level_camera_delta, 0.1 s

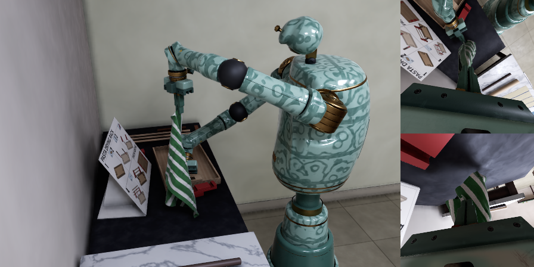R -103 893 1424, -6 62 -78, 99 -3 -11, 2. L -94 525 1386, 0 100 -1, 71 -1 -71, 2. Base. Camera 1002, -1 41 91, 100 3 0

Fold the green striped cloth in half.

R500500501500500500498 L501500502500500500498 B500503497
